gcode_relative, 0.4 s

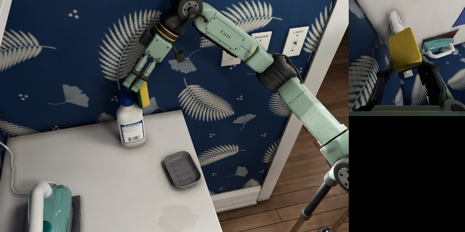R 798 -335 273, 64 12 -76, 13 96 26, 55. Camera 835 350 848, -15 -66 -73, -98 22 0

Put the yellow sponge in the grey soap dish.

G91 G1 X-15.0 Y40.9 Z-6.0 A-0.6 B-0.5 C-9.1 S55.1
